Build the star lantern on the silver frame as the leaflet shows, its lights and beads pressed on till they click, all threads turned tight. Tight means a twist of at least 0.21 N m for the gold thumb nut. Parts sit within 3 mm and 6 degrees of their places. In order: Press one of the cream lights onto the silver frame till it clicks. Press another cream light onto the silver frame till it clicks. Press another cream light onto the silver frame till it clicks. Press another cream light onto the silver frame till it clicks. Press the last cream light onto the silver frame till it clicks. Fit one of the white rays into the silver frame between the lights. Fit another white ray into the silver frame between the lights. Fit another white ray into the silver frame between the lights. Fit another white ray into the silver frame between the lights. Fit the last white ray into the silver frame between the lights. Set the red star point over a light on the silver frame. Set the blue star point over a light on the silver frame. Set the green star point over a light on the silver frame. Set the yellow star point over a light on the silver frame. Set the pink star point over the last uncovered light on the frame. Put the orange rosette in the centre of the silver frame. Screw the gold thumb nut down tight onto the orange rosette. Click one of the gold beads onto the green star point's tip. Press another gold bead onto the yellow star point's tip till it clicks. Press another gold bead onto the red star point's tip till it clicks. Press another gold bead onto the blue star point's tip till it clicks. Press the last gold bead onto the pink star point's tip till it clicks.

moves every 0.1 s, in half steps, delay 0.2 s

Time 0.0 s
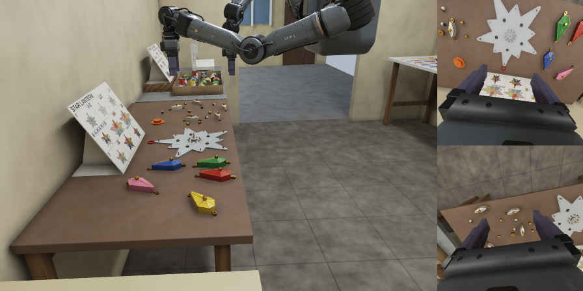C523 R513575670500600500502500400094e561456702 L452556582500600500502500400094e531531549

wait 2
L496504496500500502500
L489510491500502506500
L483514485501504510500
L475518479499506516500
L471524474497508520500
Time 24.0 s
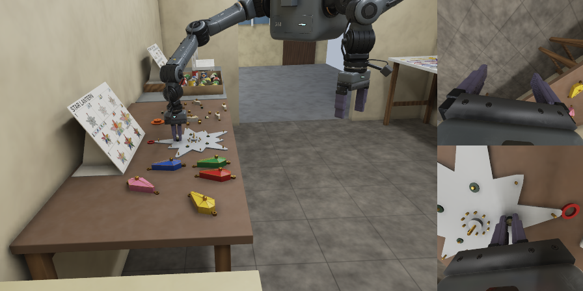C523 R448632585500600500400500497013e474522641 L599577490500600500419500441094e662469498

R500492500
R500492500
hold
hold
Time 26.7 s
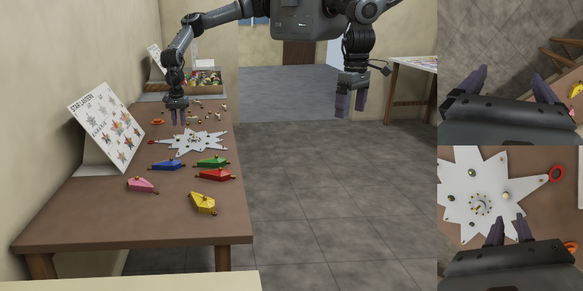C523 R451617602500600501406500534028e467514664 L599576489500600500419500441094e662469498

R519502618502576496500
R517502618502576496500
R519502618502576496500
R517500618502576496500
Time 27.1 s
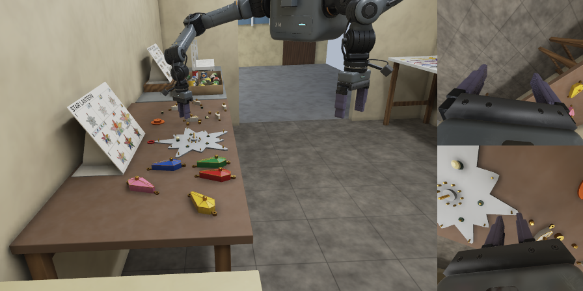C523 R454617625503600503435500576028e468514683 L599576489500600500419500441094e662469498

R519500618500576496500
R519500618500576496500
R519500618500576496500
R517500616500576496500
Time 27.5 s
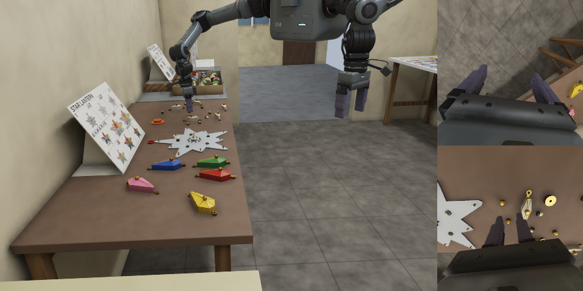C523 R459617655507600500496500600028e478510713 L599576490500600500419500441094e662469498

R517502618498576496500
R519500618498576496500
R519500618498576496500
R517502616496576498500
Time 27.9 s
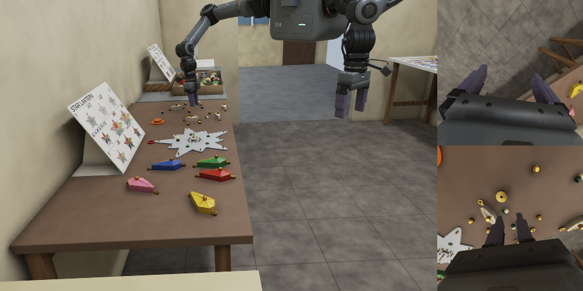C523 R462617678508600495546500589028e488503726 L599576489500600500419500441094e662469498

R517508618496576498500
R517522614498572498500
R516532604498566500500e528488520
R512530575498548500500
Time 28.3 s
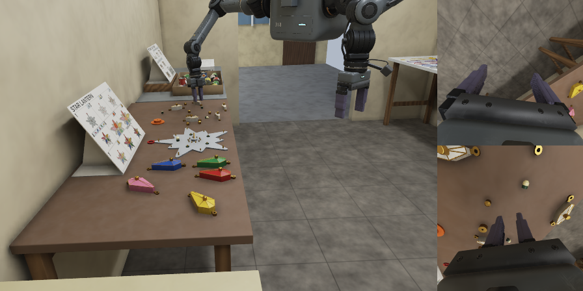C523 R466619704506599489588500548028e500492738 L599576490500600500419500441094e662469498

R506522547498530500500
R502514522498514500500
R502504506500504500500
R500500500
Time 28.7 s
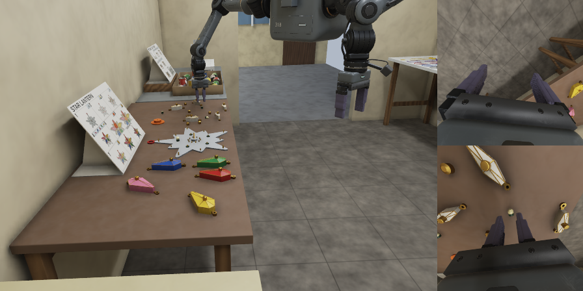C523 R468625719503599486599500517028e504491740 L599576489500600500419500441094e662469498

hold
hold
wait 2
R500508498
R502518498
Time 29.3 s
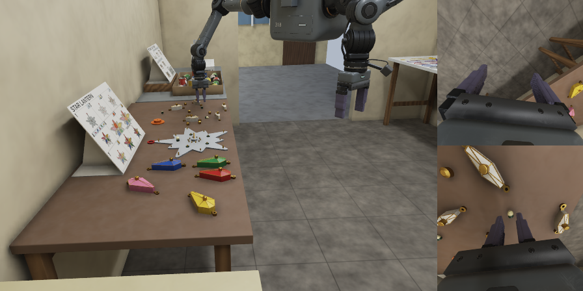C523 R468625719502599486599500516028e504491740 L599576489500600500419500441094e662469498

R502530500
R500538500
R500532500
R500522500
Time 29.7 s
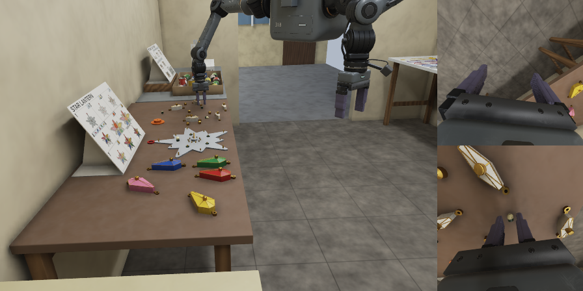C523 R469630719502599486599500516028e502493739 L599576490500600500419500441094e662469498

hold
hold
hold
R500500500500500500472
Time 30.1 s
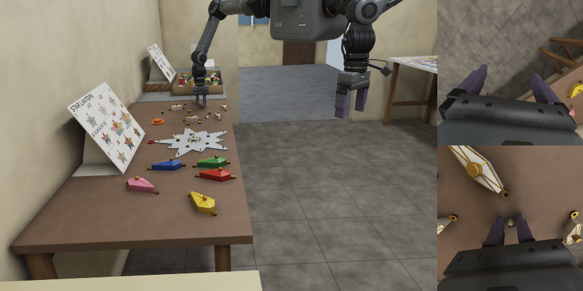C523 R469634719502599486599500516028e499496737 L599576490500600500419500441094e662469498

hold
hold
hold
hold
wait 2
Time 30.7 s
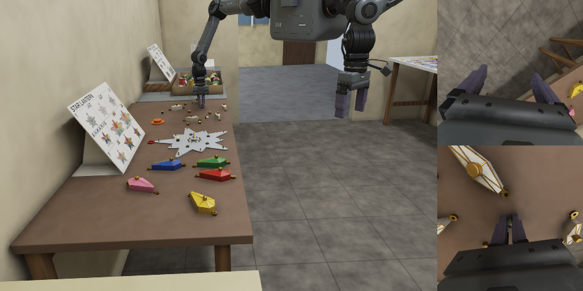C523 R469634719502599486599500516013e499496737 L599576489500600500419500441094e662469498

hold
R500486500
R500468500
R499442492502494500500
R498422478506482502500
R496424448514458505500
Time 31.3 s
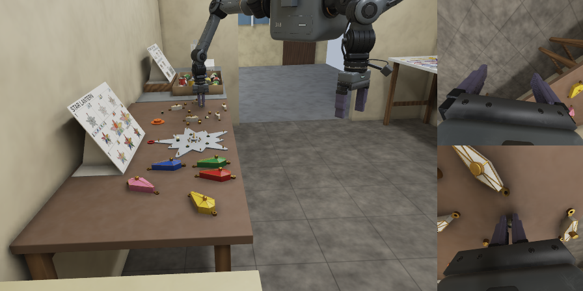C523 R469629719502599487599500517013e503492740 L599576489500600500419500441094e662469498

R495440417521434508500
R490464395525420512500
R489486387527412518500
R489498383522408524500
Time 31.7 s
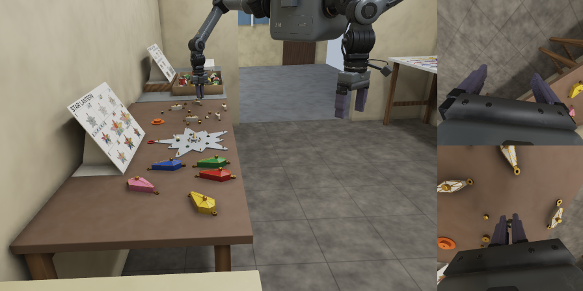C523 R468615708500600497589501545013e505488741 L599576490500600500419500441094e662469498

R489500383518408530500
R489500385512408531500
R489500385505410533500
R491500393499414532500
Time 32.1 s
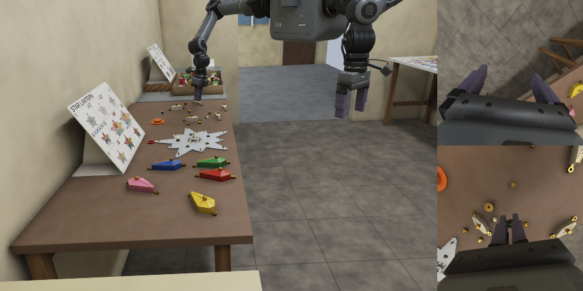C523 R465613679476597507530500595013e493500732 L599576489500600500419500441094e662469498

R492500399496418530500
R490500401490420527500
R490498401486420525500e495508494
R488498399480418524500
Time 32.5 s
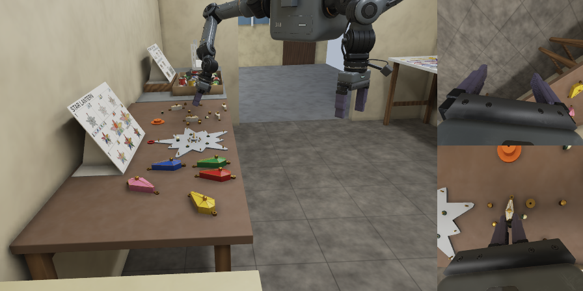C523 R463613655457589484465500594013e491504730 L599576490500600500419500441094e662469498

R485498392474414524500
R489504389472410520500
R489508387469410516500
R488520401469418510500
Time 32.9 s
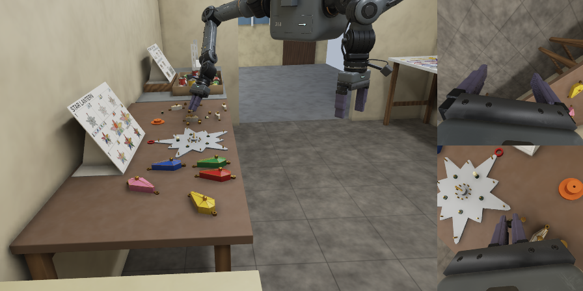C523 R461613632465576445416500554013e488509725 L599576490500600500419500441094e662469498

R492542427478438504500
R494554453486460501500
R498556480494482500500
R500548496498496500500
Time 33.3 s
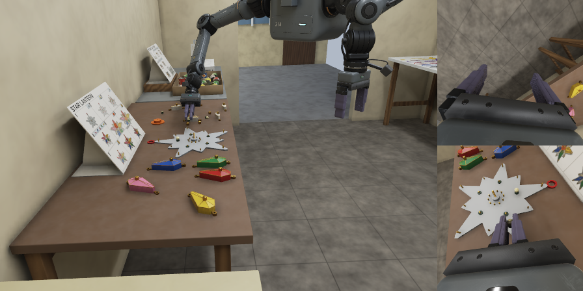C523 R459620612498562421400500502013e481521711 L599576489500600500419500441094e662469498

R502532502
R500518502
R498510500
R498506500500500500515
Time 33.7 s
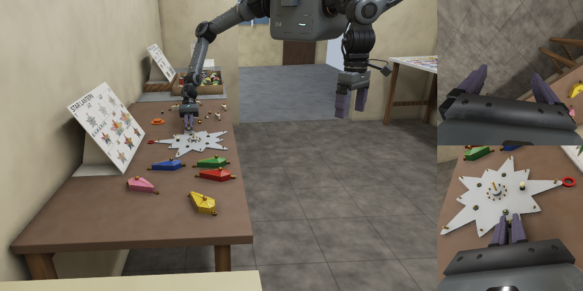C523 R459629611502560420400500498013e481526707 L599576489500600500419500441094e662469498

hold
hold
hold
hold
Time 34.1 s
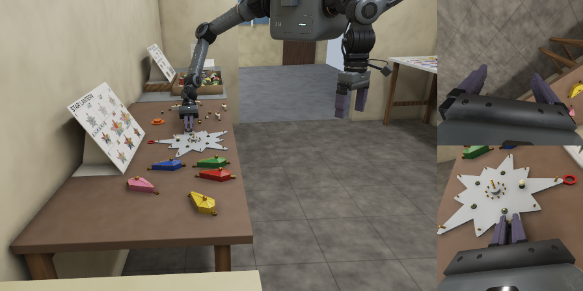C523 R458630611502560420400500498018e481527706 L599576489500600500419500441094e662469498

hold
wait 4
R500498502504500498500
R500496502510500499500
R500498502524500500500e483474493
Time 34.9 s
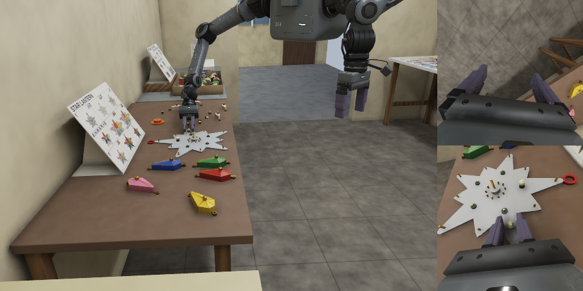C523 R458630611502560420400500498028e481527706 L599576489500600500419500441094e662469498

R500502502538500501500
R498502504550500502500
R502506506558500501500
R500504506560500501500
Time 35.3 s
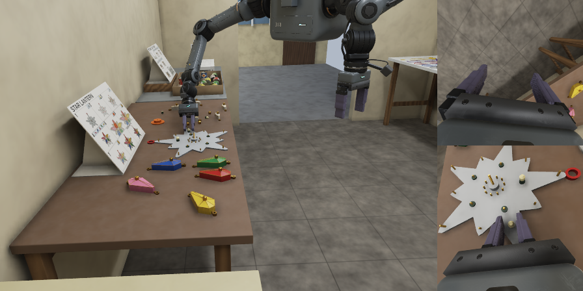C523 R459630611502576435400500498028e476520703 L599576490500600500419500441094e662469498

R500504504560498501500
R500504506558498501500
R500504504554500502500
R500506504540500501500
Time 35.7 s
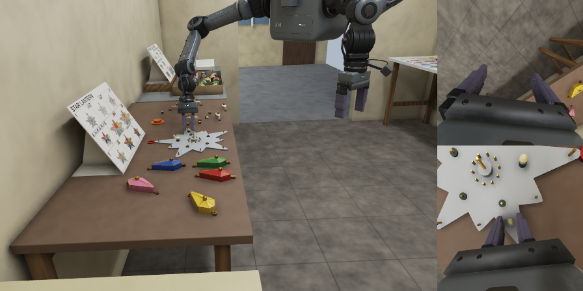C523 R459631613501597475400501497028e470518686 L599576490500600500419500441094e662469498

R500506502524500500472
hold
hold
hold
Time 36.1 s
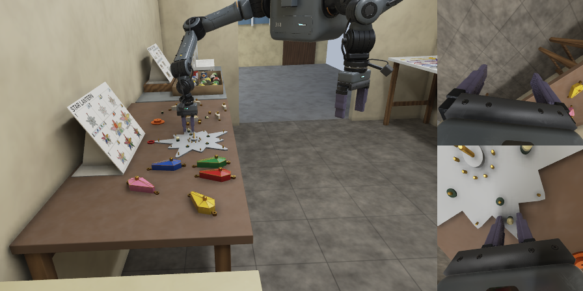C523 R458632614500600499400500497028e468519673 L599576489500600500419500441094e662469498

hold
hold
hold
hold
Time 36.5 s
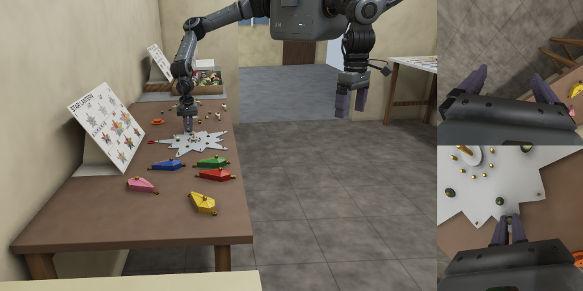C523 R458632614500600500400500497013e468519672 L599576489500600500419500441094e662469498

R500484500
R502470496
R504470480
R511480463
R514494455
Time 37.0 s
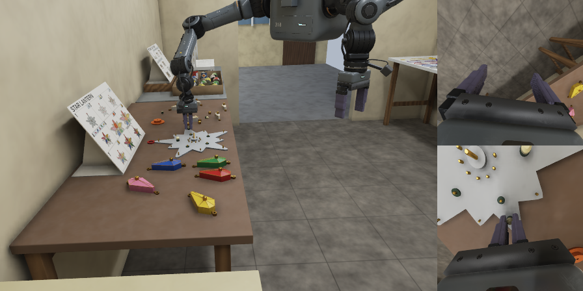C523 R459628613500600499400500498013e468517673 L599576490500600500419500441094e662469498

R513508459
R510510475
hold
hold
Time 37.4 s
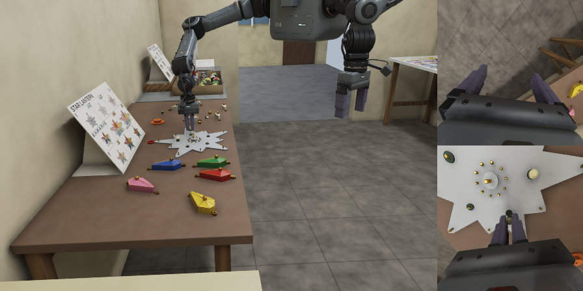C523 R461627604500600500400500497013e468518666 L599576489500600500419500441094e662469498

hold
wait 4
R500502500
R500508500
R500514500
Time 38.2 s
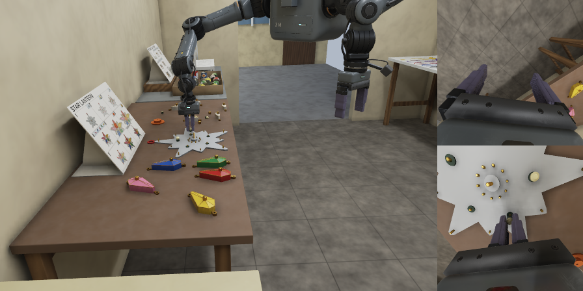C523 R462628604500600500400500497013e468518665 L599576489500600500419500441094e662469498

R500516500
R500516500
R500514500
R500512500
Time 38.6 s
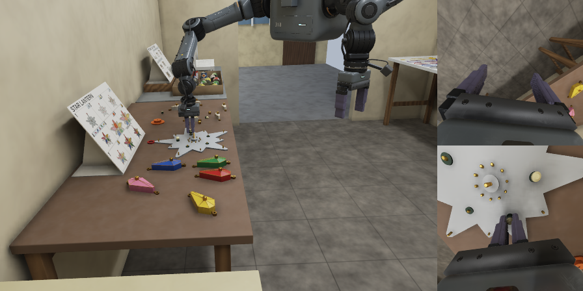C523 R462630603500600500400500497013e468519665 L599576489500600500419500441094e662469498

R500512500
R500514500
hold
hold
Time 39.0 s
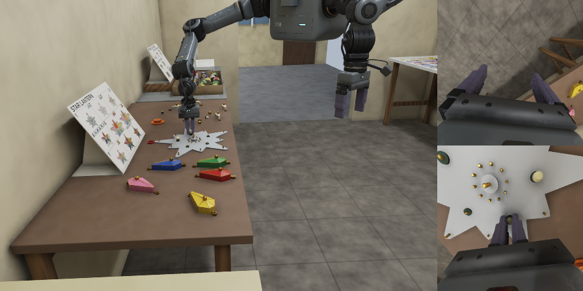C523 R462632603501600500400501497013e469520664 L599576490500600500419500441094e662469498

hold
R500508500
R500506500
R500500500
R500496500
R500492500
R498492500
hold
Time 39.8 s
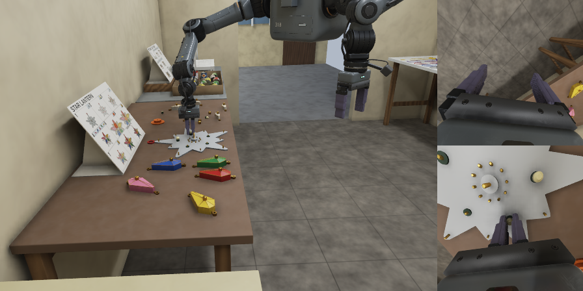C523 R462632603500600500400500497013e469520664 L599576489500600500419500441094e662469498

hold
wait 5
R500502500
R500506500500500500515
R500506500
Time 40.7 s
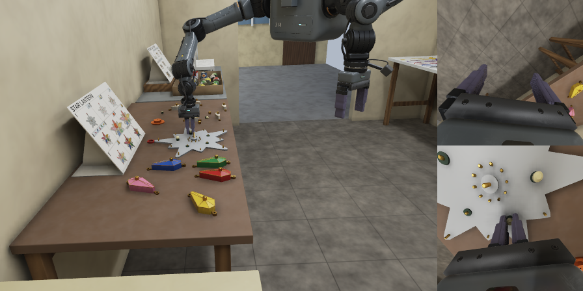C523 R461631603500600500400500497013e469520664 L599576489500600500419500441094e662469498

hold
hold
hold
hold
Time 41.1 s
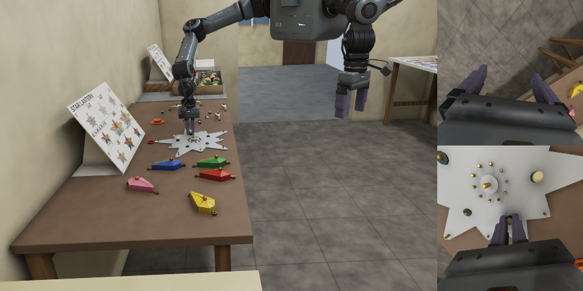C523 R461632603500600500400500497027e469520664 L599576489500600500419500441094e662469498

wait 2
R500488500
R500474500
R502458506500498500500e491470513
R505450518502492500500
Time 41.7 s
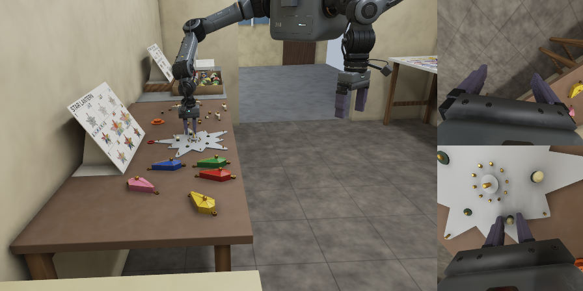C523 R462631604500600500400500497028e469520664 L599576489500600500419500441094e662469498

R513462543504478500500
R520482572504464500500
R526494594506454500500
R529498607508448503500
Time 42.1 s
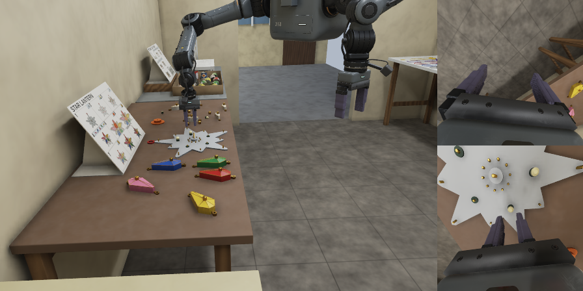C523 R463622608500600501401500489028e467513670 L599576489500600500419500441094e662469498

R531500611506446502500
R533502613506444502500
R533502611508444505500
R531502609506446504500
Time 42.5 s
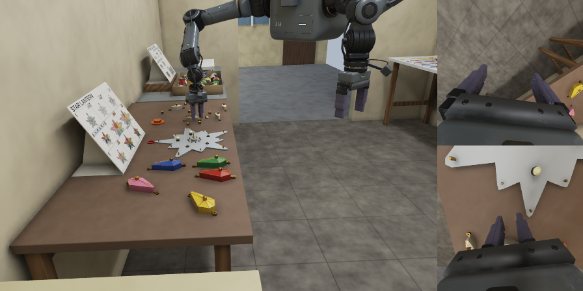C523 R470621634496600505415500447028e469508693 L599576489500600500419500441094e662469498

R530508605504448504500
R528514597504452504500
R520518570504464504500
R513518543502478502500
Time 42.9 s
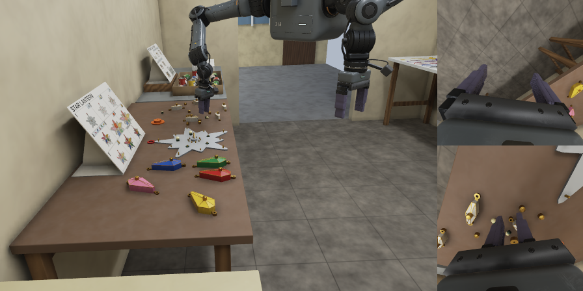C523 R476622655491599506439499420028e475505709 L599576490500600500419500441094e662469498

R504512520502490500500
hold
hold
hold
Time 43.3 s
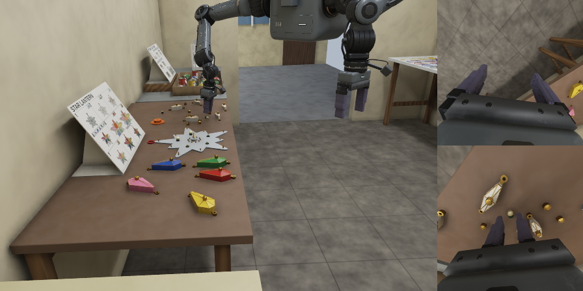C523 R480625667488599506456500410028e481505718 L599576490500600500419500441094e662469498

hold
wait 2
R502508498500498500500e491496489
R502518498e484496479
R500528498e480500472
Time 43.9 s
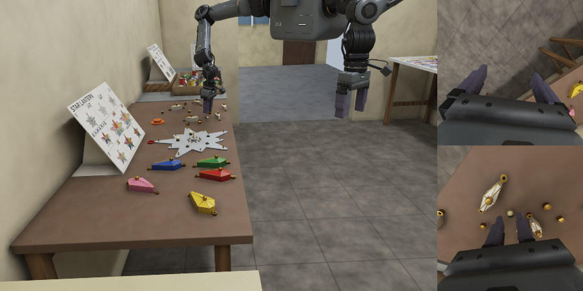C523 R479625666488599506456500410028e480504716 L599576490500600500419500441094e662469498

R500536502e482506472
R500532500e486508477
R502522500e491506485
Re496502494
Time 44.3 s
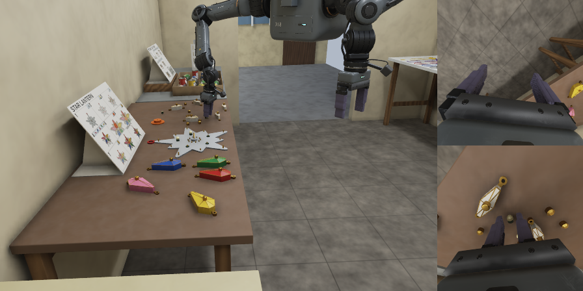C523 R479631666488599506457500410028e477505712 L599576489500600500419500441094e662469498

R500502500
hold
R500500500498500500472
hold
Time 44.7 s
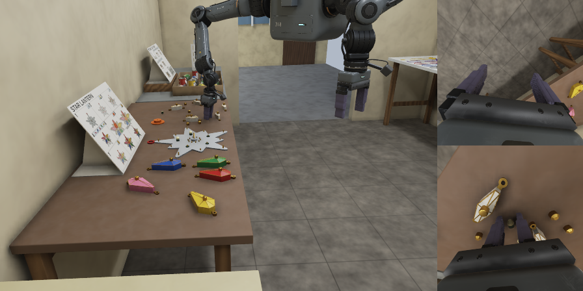C523 R479634666488599506457500410028e476506709 L599576490500600500419500441094e662469498

hold
hold
hold
hold
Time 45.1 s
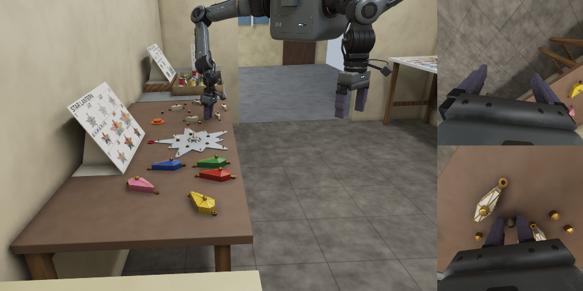C523 R479634666488599506457500410028e476506710 L599576490500600500419500441094e662469498

hold
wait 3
R500486500
R500468498
R498444496500502498500e523488538
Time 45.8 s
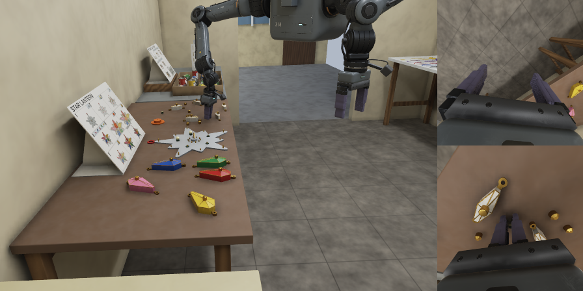C523 R479634666488599506457500410013e476506710 L599576489500600500419500441094e662469498

R493428485497504492500e528484546
R483440459490512479500
R472460425481522464500
R464480399472530454500
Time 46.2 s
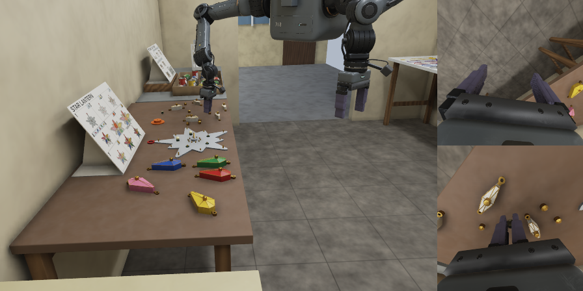C523 R479621664493600503454499411013e480502718 L599576490500600500419500441094e662469498

R461492386464534449500
R460498380456534448500
R458500378452534450500e476532446
R457502382451536456500e482544448
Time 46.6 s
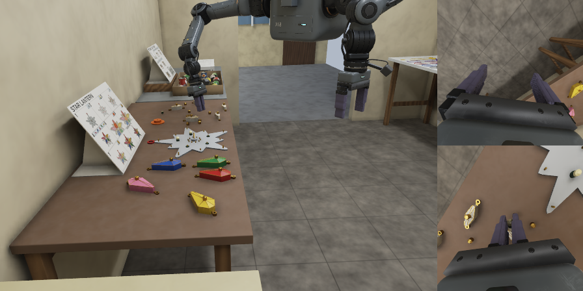C523 R471617641525594478435500424013e474504708 L599576489500600500419500441094e662469498

R459504388451534462500
R471518415460526473500
R480534446473518484500
R490546473485510491500
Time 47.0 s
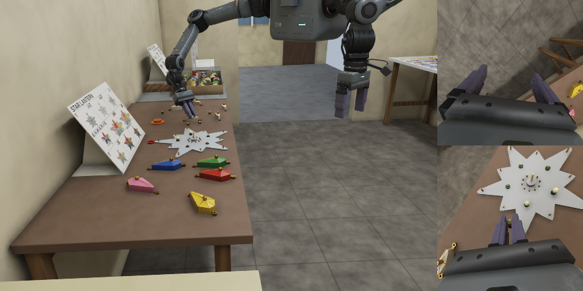C523 R462618616542568440418501443013e472516697 L599576489500600500419500441094e662469498

R497550492494504498500
R500540500
R500526502
R500514500
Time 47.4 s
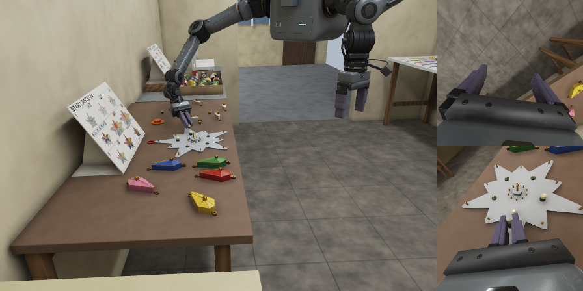C523 R460627611542560432415500448013e474525691 L599576489500600500419500441094e662469498

R500508500500500500515
R500504500
hold
hold
